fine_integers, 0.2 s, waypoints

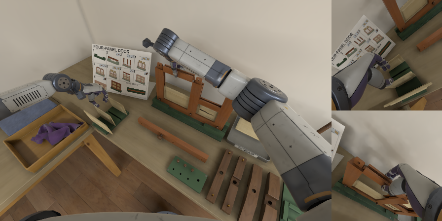R 700 -9 294, 5 -6 -100, 89 -45 8, 18, tips 16 35 125, 22 69 128, 3 68 129, -10 41 66, -21 39 60. L 605 376 161, 2 0 -100, -85 52 -2, 30, tips 15 -24 125, 23 -69 126, 6 -69 126, -10 -40 66, -22 -39 59. Base. Head 4 50. Camera 126 6 697, 64 5 -77, 7 -100 0
70038,-943,29393,26096,16001,215,1810,1623,3526,12550,2191,6888,12843,335,6783,12940,-968,4051,6591,-2126,3904,5987,60542,37624,16132,-15274,27286,-148,3029,1500,-2396,12477,2332,-6920,12571,607,-6930,12561,-960,-4020,6617,-2151,-3922,5924,0,0,0,710,8744

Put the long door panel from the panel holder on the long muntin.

70012,-1066,28620,26139,16011,517,355,1682,5850,11661,2136,5822,12637,416,5467,12488,-969,4053,6594,-2107,3904,5997,56415,40022,14673,-15544,27232,-73,2980,1498,-2411,12477,2290,-6914,12569,581,-6941,12562,-962,-3973,6548,-2139,-3928,5924,-14,-4,-5,715,8742
